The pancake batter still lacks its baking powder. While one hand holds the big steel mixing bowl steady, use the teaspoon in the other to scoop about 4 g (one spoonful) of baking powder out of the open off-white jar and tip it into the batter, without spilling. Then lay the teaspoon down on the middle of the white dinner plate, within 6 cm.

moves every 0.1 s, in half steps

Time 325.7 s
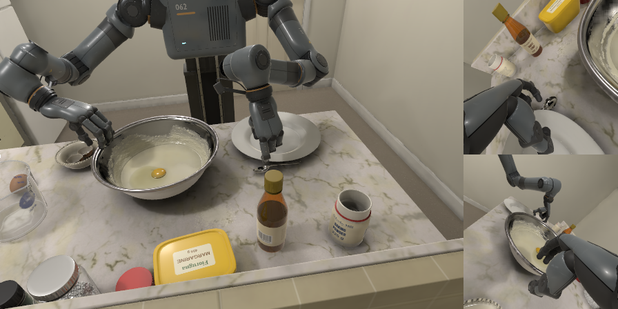C538 R402603403520598496596479483046t517515624i526578625m506578625r485579621e353587489 L507617406502595532467470589034t517489613i527419614m506456575r487460567e553594479

L482510510514500500500
L492504504506500500500
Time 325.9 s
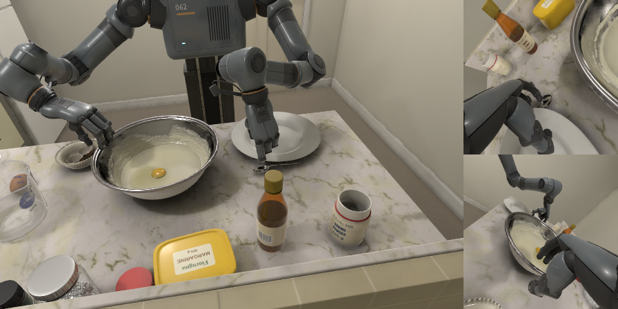C538 R401603403520598496596479483046t517515624i526578625m506578625r485579621e353587489 L505618406502593536467466588039t517491616i527415618m506456575r487460567e551594477

L500500502t500502502
hold
hold
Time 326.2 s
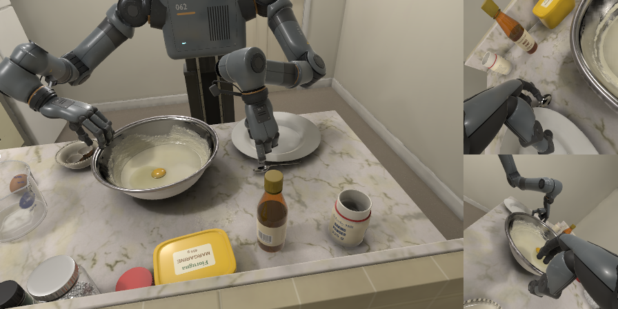C538 R402603403520598496596479483046t517515624i526578625m506578625r485579621e353587489 L505618407502593537466466588040t517492617i527415619m506456575r487460567e550594477

L502508502
L504518504
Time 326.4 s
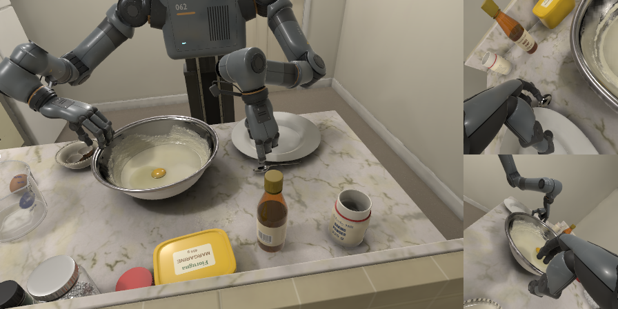C538 R402603403520598496596479483046t517515624i526578625m506578625r485579621e353587489 L505618407502593537466466588040t517493617i527415619m506456575r487460567e550594478

L506526506
L506528506e510504512
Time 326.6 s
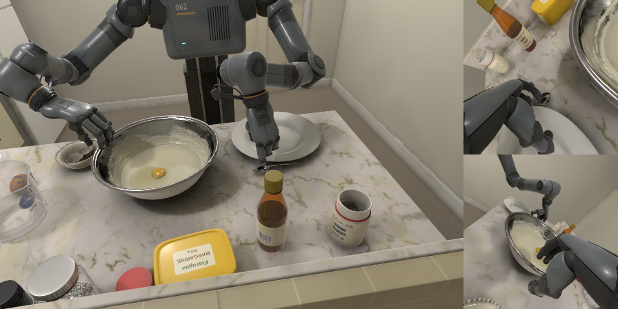C538 R402603403520598496596479483046t517515624i526578625m506578625r485579621e353587489 L506621407502593537466466588040t517493617i527415619m506456575r487460567e551595479

L504526504
L502520502
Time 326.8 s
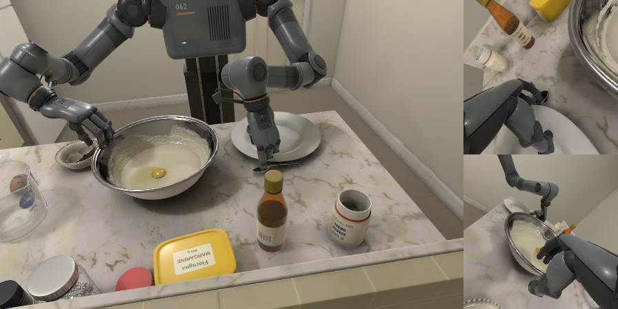C538 R402602403520598496596479483046t517515624i526578625m506578625r485579621e353587489 L506624408502593537466466588040t517493617i527415619m506456575r487460567e552595480

L500516502
L500516502
